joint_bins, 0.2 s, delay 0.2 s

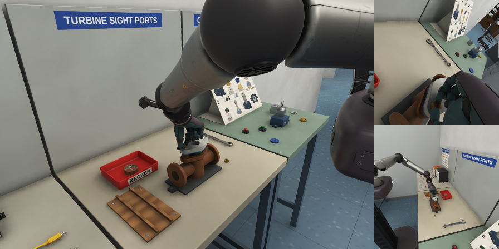R joints -61 85 -63 94 -133 -41 -110, 544 39 136, 1 0 -100, 26 -97 0, 5, tips 18 32 106, 18 60 108, 7 43 70, -10 40 62, -21 40 56. Torso joints 919. Base. Camera 121 543 505, 58 -71 -40, -78 -63 -1

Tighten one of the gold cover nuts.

128 128 128 128 128 128 128 0 128 128 128 128 128 128 128 128 127 128 128 128 128 128 128 128 128 128 128
